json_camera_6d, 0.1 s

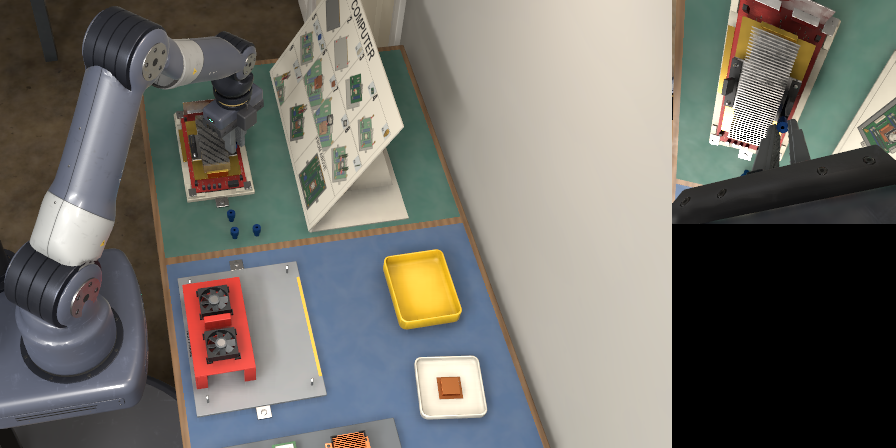R -192 -154 1836, -5 60 80, 66 -58 48, 14. Base. Camera 2269, 6 -59 -80
{"arm": {"position": [-0.192, -0.154, 1.836], "rotation": [-0.747, -0.557, 0.363, 0.662, -0.579, 0.476], "gripper": 0.014}, "base": [0.000, 0.000, 0.000]}

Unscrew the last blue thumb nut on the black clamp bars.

{"arm": {"position": [-0.190, -0.156, 1.837], "rotation": [-0.946, -0.290, 0.143, 0.317, -0.747, 0.585], "gripper": 0.029}, "base": [0.000, 0.000, 0.000]}
